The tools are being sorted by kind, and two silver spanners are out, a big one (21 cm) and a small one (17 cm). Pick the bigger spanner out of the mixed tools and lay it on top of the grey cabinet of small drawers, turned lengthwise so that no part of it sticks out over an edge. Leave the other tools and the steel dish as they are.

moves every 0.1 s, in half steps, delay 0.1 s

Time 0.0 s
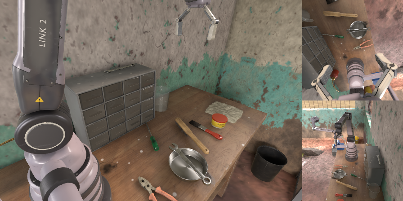C529 R531513364501600501564500424092

hold
R500508500500496500500
R501520499500490500500
R504540496500482500500
R508562492500472500497
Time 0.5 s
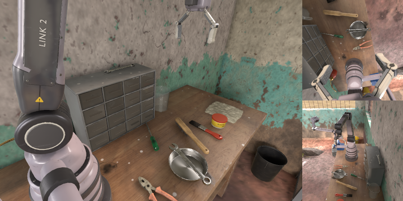C529 R531516364501600501568500427092

R510576490500464500500
R508582492500462500494
R508582492500462500500
R508580492500462500491
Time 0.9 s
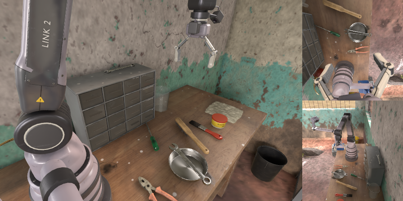C529 R533532362500600500584500446084

R510582490500462500500
R508582492500462500491
R508582492500462500500
R508580492500462500492
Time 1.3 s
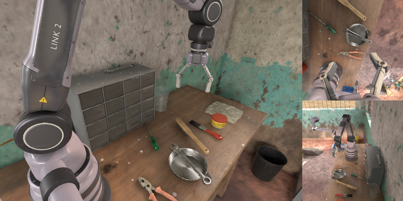C529 R535550360500600500596500472072

R508580492500462500500
R508582492500460500492
R507582493500462500500
R507582493500462500492
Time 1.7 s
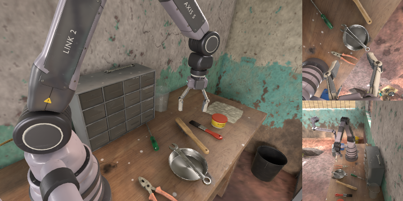C529 R537567358500600500600500501061

R507582493500462500500
R507582493500462500492
R506582494500462500500
R507582496500462500496
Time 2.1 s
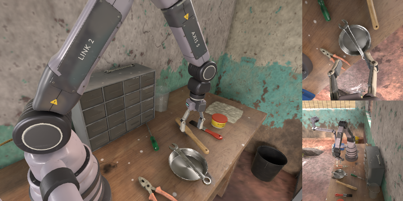C529 R539585357500600500596500528050

R504584496500464500500
R504588496500470500500
R503582497500480500500
R501568499
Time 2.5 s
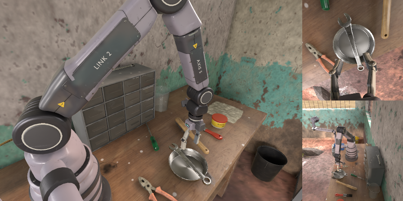C529 R540603356500600500586500550048

R501550499501498499500
R501532499
R500516500500500500500
R500506500
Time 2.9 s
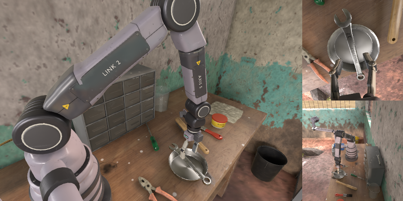C529 R540613356500600500585500552048

hold
hold
R501512501
R501526501500500500490
R501536501
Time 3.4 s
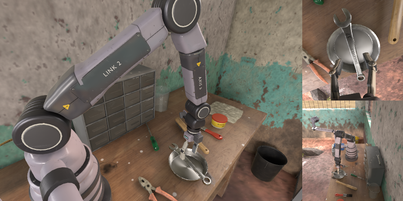C529 R540614356500600500585500552048

R501536499500500500480
R500530500
R500518500
R500508500
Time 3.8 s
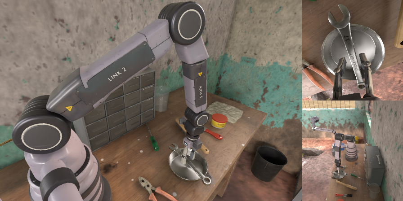C529 R541621356500600500585500552028

hold
hold
R500500500500500500472
hold
hold
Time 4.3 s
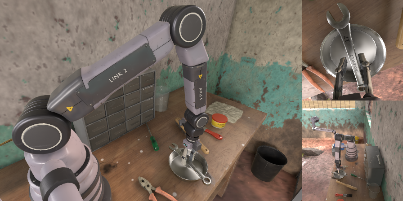C529 R541622356500600500585500552028

hold
hold
hold
hold
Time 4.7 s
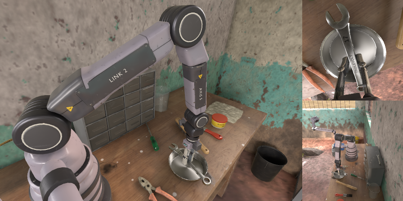C529 R541622356500600500585500552017

hold
R500490500
R500476500
R499450501500502500500
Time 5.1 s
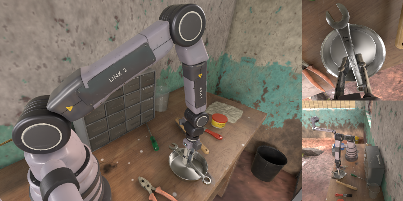C529 R541621356500600500585500552017

R496428504500504500500
R490410510500514500500
R486400514500526500500
R479398518500534500500
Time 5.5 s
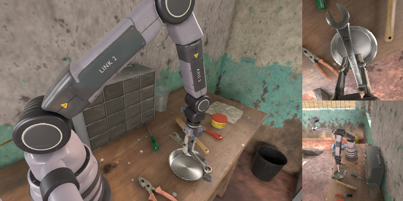C529 R539605357500600500589500546017

R472402523500536500500
R467408527500538500500
R463410531499538501500
R458414537499538501500
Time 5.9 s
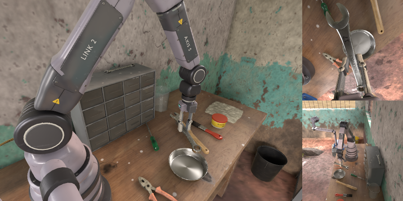C529 R533584362500600500598500520017

R453418541500538500500
R450424544500538500500
R445428547500540500500
R441434551500540500500
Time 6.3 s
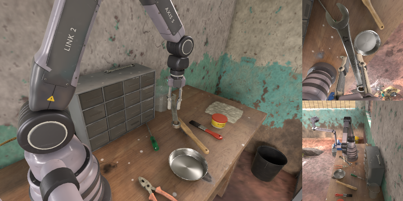C529 R522567371500600500600500493017

R438440554500538500500
R435444557500538500500
R431450558500540500500
R429458559500540500500
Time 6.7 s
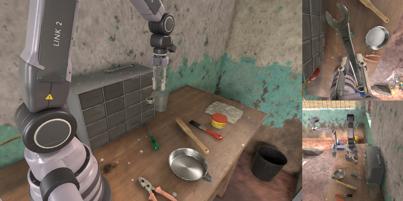C529 R508554383500600500594499465017

R429462562501538501500
R425468564501538501500
R422472566500538500500
R421480568500532500500
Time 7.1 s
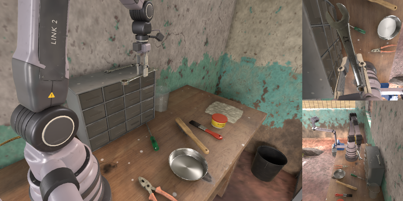C529 R493547396500600500580500440017

R419488569500526500500
R417498569500516500500
R418508568
R428522561
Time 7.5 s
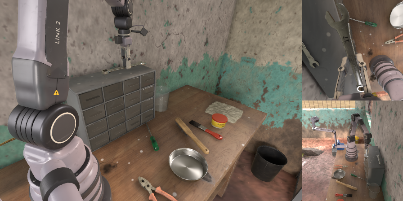C529 R475545410500600499570499428017

R442532549
R462540533
R480542517
R493534504
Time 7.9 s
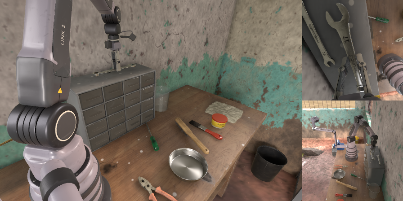C529 R464552419500600500570500428017

R497524500
R500518500
R500512500
R500506500
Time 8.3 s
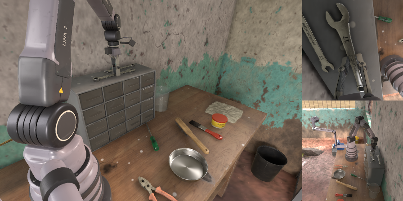C529 R463557420500600500570500428017

hold
hold
R500502500500500500510
R500500500500500500517
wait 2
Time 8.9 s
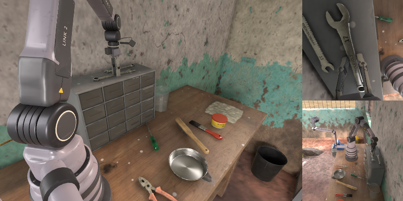C529 R463557420500600500570500428023

hold
R500498500500500500506
R500486500
R500470500500500500518
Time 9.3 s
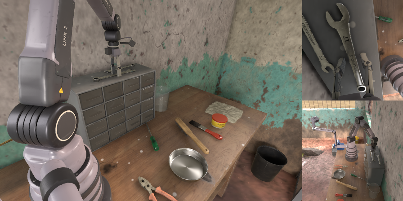C529 R463557420500600500570500428037

R501450501
R501434501500500500527
R500422500
R500420500500500500522
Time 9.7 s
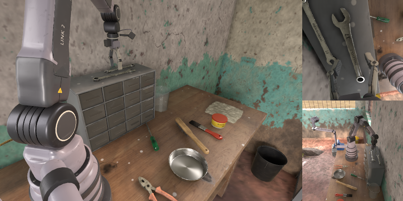C529 R464547420500600500570500428058

R500434500
R500452500
R500474500
hold
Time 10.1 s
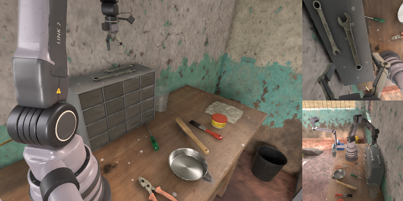C529 R464534420500600500570500428080

hold
hold
hold
hold
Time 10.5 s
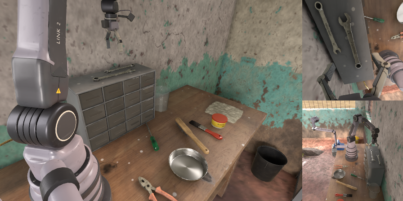C529 R464532420500600500570500428080

hold
hold
hold
hold
